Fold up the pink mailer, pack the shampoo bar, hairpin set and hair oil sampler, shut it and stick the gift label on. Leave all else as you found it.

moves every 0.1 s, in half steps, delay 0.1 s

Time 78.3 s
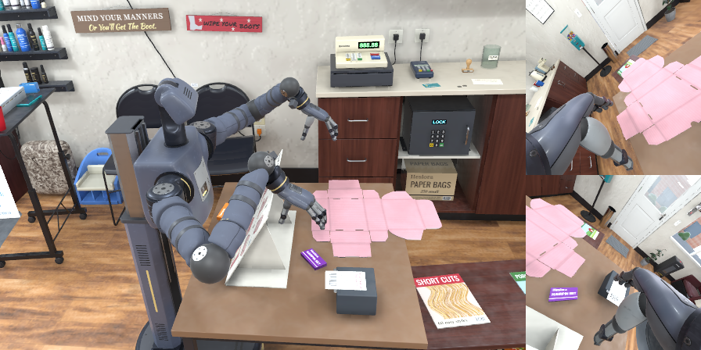C530 R515704534500600501599500488096t515488623i521606624m504606625r487607622l472604602e456686469 L540698659500600500401500512096t515512623i521394624m504394625r487393622l472396602e479691720

hold
R500496500 L500496500
R500484500e500484500 L500484500e500484500
R500468500e500468500 L500468500e500468500
R498456500e502458500 L498456500e502458498
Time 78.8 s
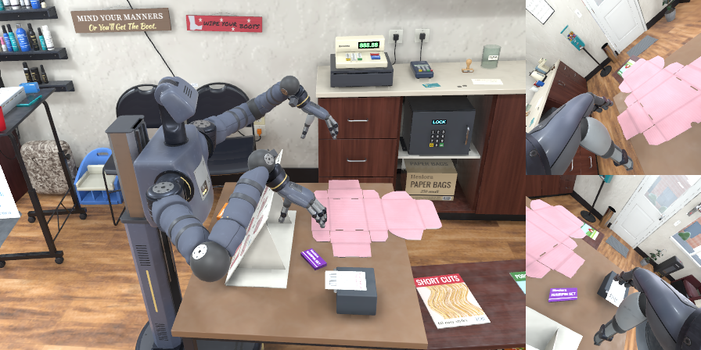C530 R515700534500600501599500488096t515488623i521606624m504606625r487607622l472604602e456682469 L540694659500600500401500512096t515512623i521394624m504394625r487393622l472396602e479688720

R498448500e502454502 L498448500e502456498
R500450500e502454502 L500450500e502454498
R500464500e500464500 L500464500e500462500
R500468500e500468500 L500468500e500468500
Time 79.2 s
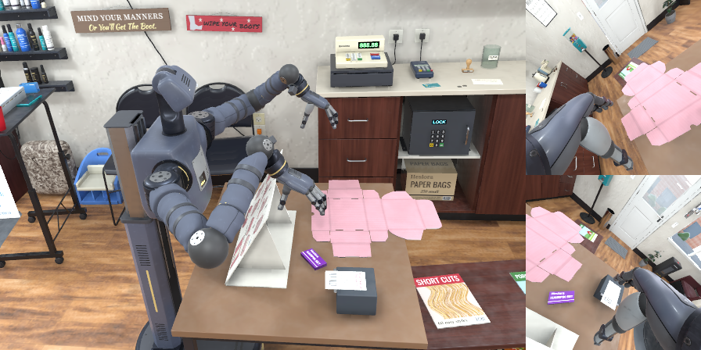C530 R515690534500600501599500488096t515488623i521606624m504606625r487607622l472604602e457673470 L540684659500600500401500512096t515512623i521394624m504394625r487393622l472396602e479678720

R500468500e500468500 L500468500e500468500
R500468500e500466500 L500466500e500468500
R500462500e500462500 L500462500e500462500
R500460500e500460500 L500462500e500460500
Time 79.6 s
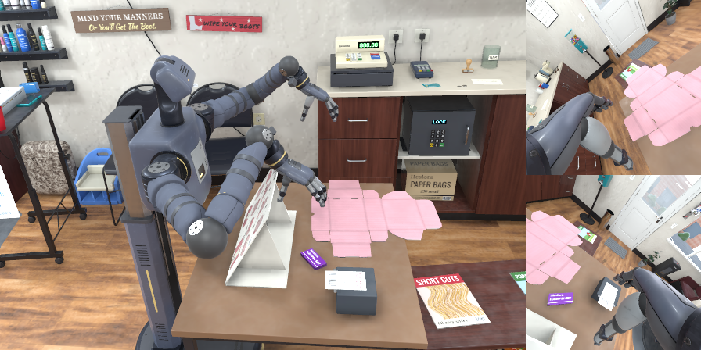C530 R515682534500600501599500488096t515488623i521606624m504606625r487607622l472604602e457665470 L540676659500600500401500512096t515512623i521394624m504394625r487393622l472396602e479670720

R500468500e498464500 L500468500e496466502
R500482500e496474498 L500480500e494472504
hold
hold
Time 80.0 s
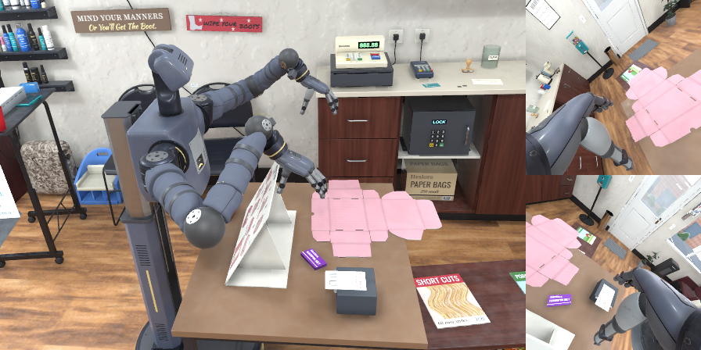C530 R515678534500600501599500488096t515488623i521606624m504606625r487607622l472604602e456659469 L540671659500600500401500512096t515512623i521394624m504394625r487393622l472396602e479665720

hold
L500498500
hold
E494496
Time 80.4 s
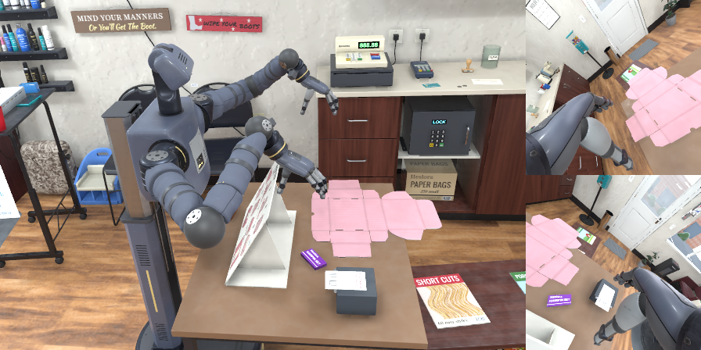C530 R515678534500600501599500488096t515488623i521606624m504606625r487607622l472604602e456660469 L540671659500600500401500512096t515512623i521394624m504394625r487393622l472396602e479665720

R498498500 E478485
E462474
E459473
hold
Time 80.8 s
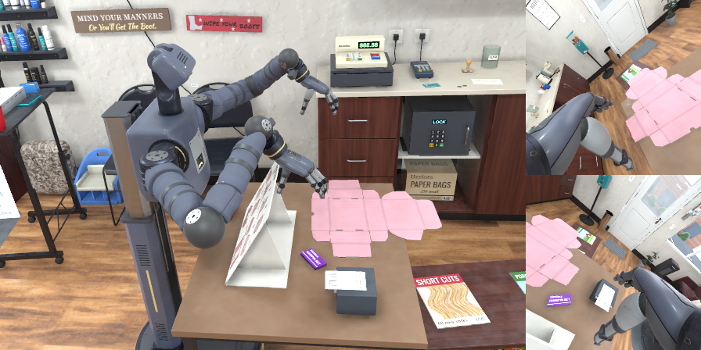C530 R515678534500600501599500488096t515488623i521606624m504606625r487607622l472604602e456659469 L540671659500600500401500512096t515512623i521394624m504394625r487393622l472396602e479665720

hold
hold
hold
hold
hold
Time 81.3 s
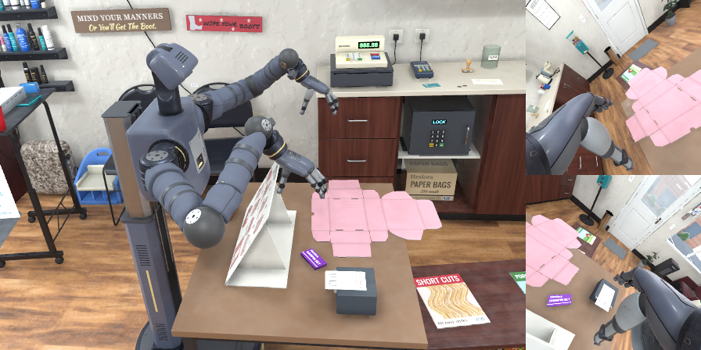C530 R515678534500600501599500488096t515488623i521606624m504606625r487607622l472604602e456659469 L540671659500600500401500512096t515512623i521394624m504394625r487393622l472396602e479665720

hold
B498500500
B490500500
B477500500
B464500500
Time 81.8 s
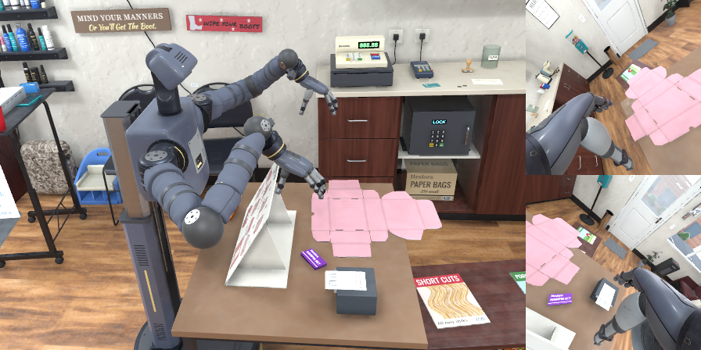C530 R512678534499600501599501488096t515488623i521606624m504606625r487607622l472604602e452659470 L536672659499600500401499512096t515512623i521394624m504394625r487393622l472396602e474665721

B453500500
B445500500
B440500500
B439500500
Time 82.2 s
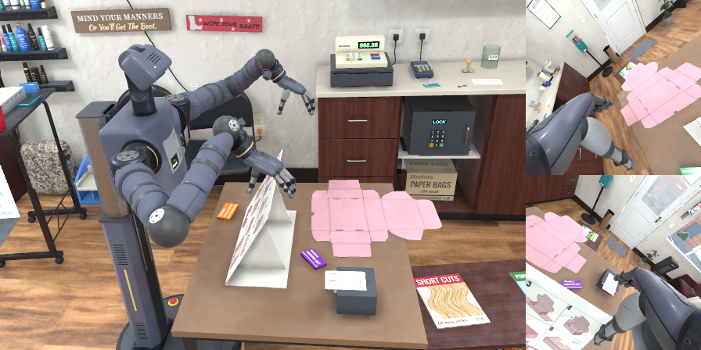C530 R487678537500600501599500488096t515488623i521606624m504606625r487607622l472604602e428659473 L512671662500600500401500512096t515512623i521394624m504394625r487393622l472396602e451665724

B441500500
B447500500
B455500501
B465500501
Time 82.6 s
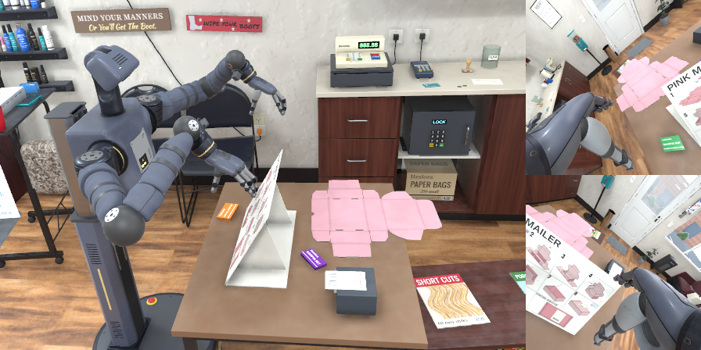C530 R463677540500600501599500488096t515488623i521606624m504606625r487607622l472604602e405659475 L487671665500600500401500512096t515512623i521394624m504394625r487393622l472396602e427665726

B478500500
B491500500
B499500503
B501500509
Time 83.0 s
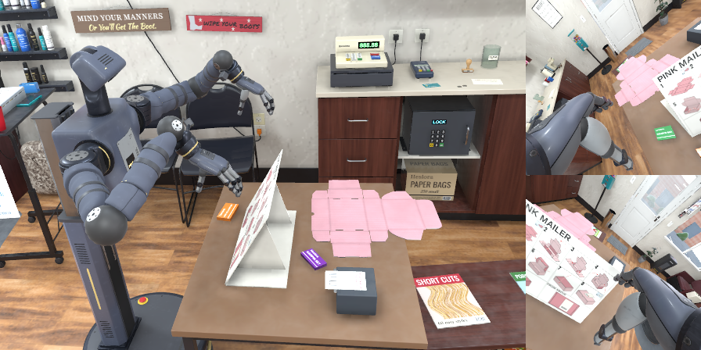C530 R457678541500600501599500489096t515488623i521606624m504606625r487607622l472604602e400659476 L482671666500600500401500511096t515512623i521394624m504394625r487393622l472396602e421665727

B501500517
B500500524
R496498504 B500500530
L498500502 B500500536
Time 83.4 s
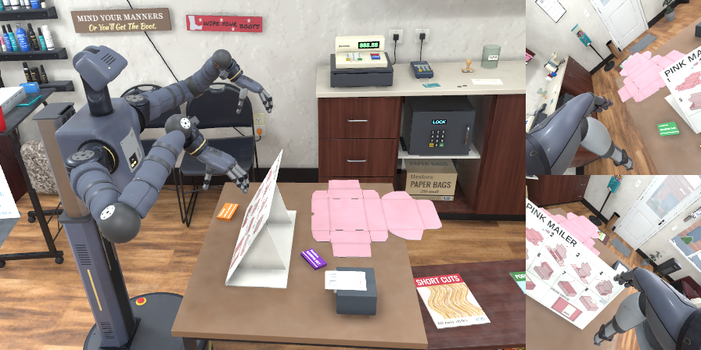C530 R462678549500600501600500495096t515488623i521606624m504606625r487607622l472604602e409659480 L478671675500600500400500505096t515512623i521394624m504394625r487393622l472396602e413665732

B500500542
B500500548
R500498502 L498498502 B500500553
B500500558
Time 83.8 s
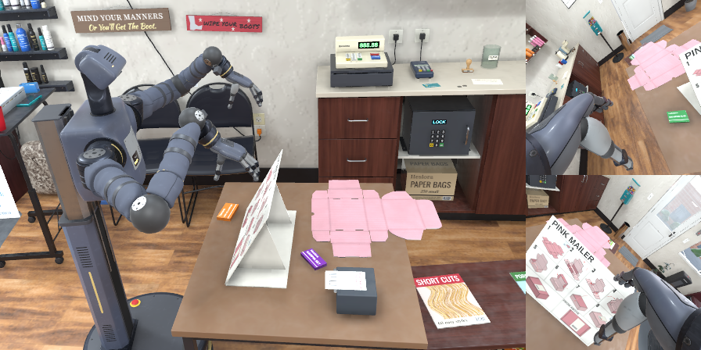C530 R470678566500600501600500510096t515488623i521606624m504606625r487607622l472604602e426659490 L467671693500600500400500490096t515512623i521394624m504394625r487393622l472396602e394665740

B500500562
L500500502 B500500567
B500500571
B500500574
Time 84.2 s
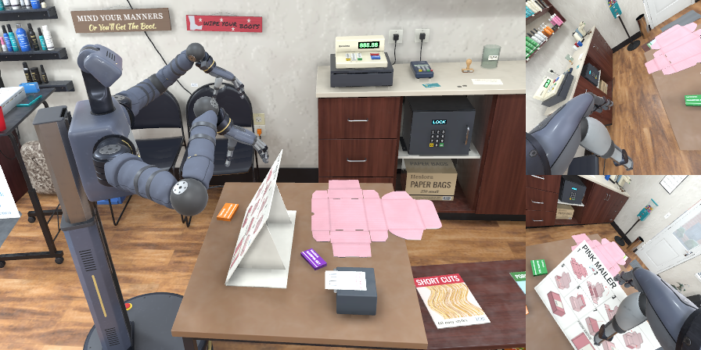C530 R475678591499600501595500530096t515488623i521606624m504606625r487607622l472604602e449659508 L447671715500600500405500470096t515512623i521394624m504394625r487393622l472396602e366665746

R497500501 B500500577
L498500499 B500500579
L498500499 B500500581
B500500582
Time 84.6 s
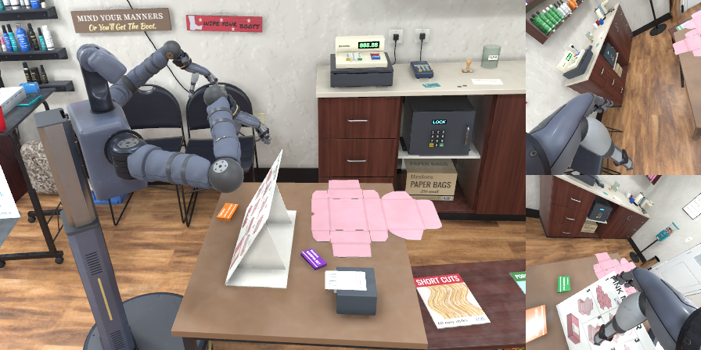C530 R475678622499600500586500552096t515488623i521606624m504606625r487607622l472604602e469659535 L417671736500600500415500448096t515512623i521394624m504394625r487393622l472396602e331665746

B500500584
B500500584
B500500583
B500500582
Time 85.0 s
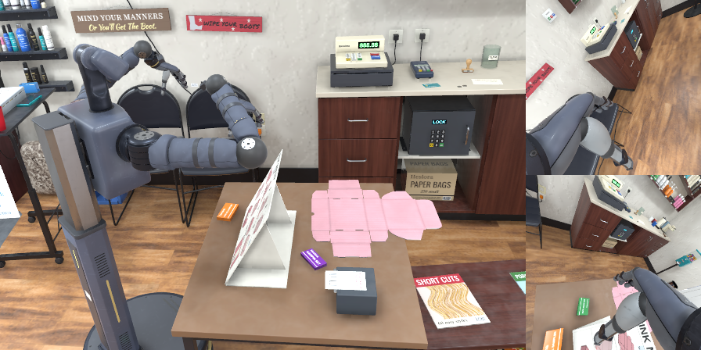C530 R467678654499600500569500572096t515488623i521606624m504606625r487607622l472604602e483659568 L382671749500600500431500428096t515512623i521394624m504394625r487393622l472396602e296665737

B500500581
B500500579
B500500576
B500500573
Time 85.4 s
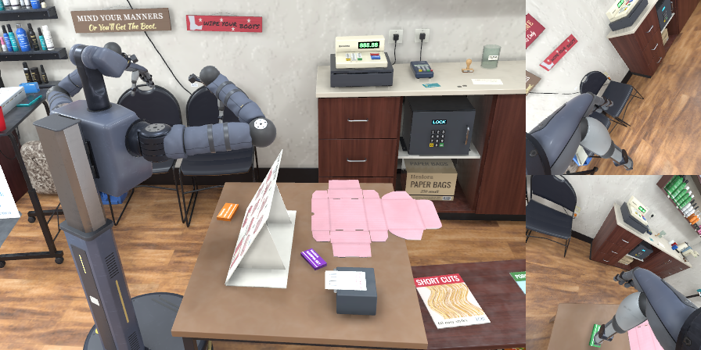C530 R452678681499600500550500587096t515488623i521606624m504606625r487607622l472604602e489659602 L347671753500600500450500413096t515512623i521394624m504394625r487393622l472396602e266665720

B500500570
B500500566
B500500561
B500500556
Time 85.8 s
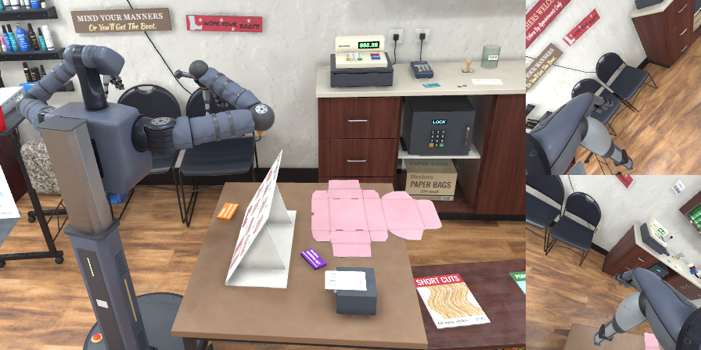C530 R434678700499600500531500595096t515488623i521606624m504606625r487607622l472604602e487659631 L317671749500600500469500405096t515512623i521394624m504394625r487393622l472396602e245665701

L502500499 B500500551
B500500545
B500500539
B500500533
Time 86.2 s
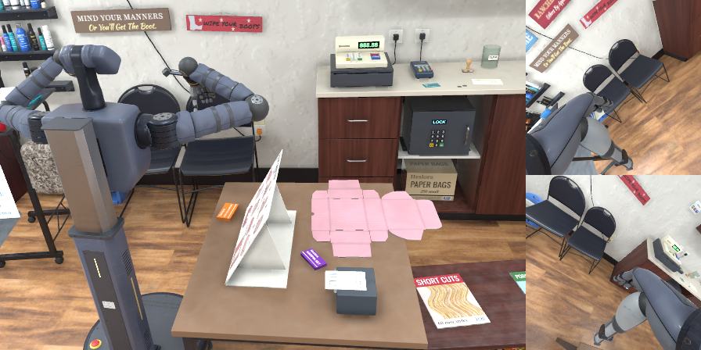C530 R420678712499600500517500598096t515488623i521606624m504606625r487607622l472604602e482659650 L297671743500600500483500401096t515512623i521394624m504394625r487393622l472396602e232665685

R502500500 L502498500 B500500527
B500500521
R504500497 L502500500 B500500514
L504500502 B500500507
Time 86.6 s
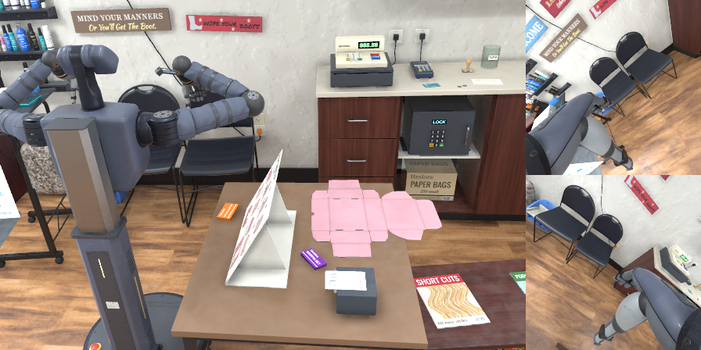C530 R413678716499600500511500599096t515488623i521606624m504606625r487607622l472604602e479659658 L288671739500600500489500401096t515512623i521394624m504394625r487393622l472396602e227665677

hold
hold
hold
hold
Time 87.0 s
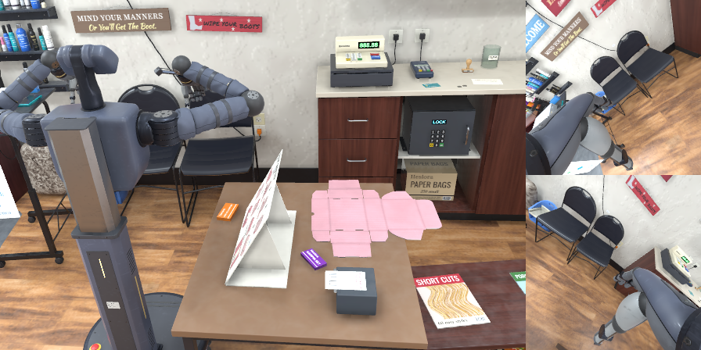C530 R413678716499600500510500599096t515488623i521606624m504606625r487607622l472604602e479660659 L288671739500600500490500401096t515512623i521394624m504394625r487393622l472396602e227665677

L515506492504516498500
L533514487506532497500
L539518486508536497500
L539516486508536495500
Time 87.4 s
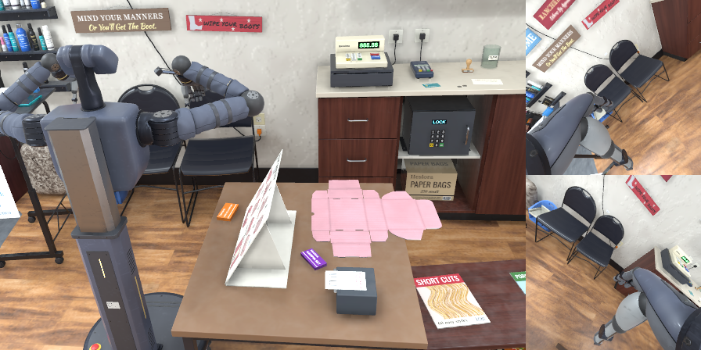C530 R413678716499600500510500599096t515488623i521606624m504606625r487607622l472604602e479660659 L294674737502600504471504404096t515512623i521394624m504394625r487393622l472396602e226667676

L537516486508536495500
L537516486508536495500
L537516486508536495500
L537516486508536495500
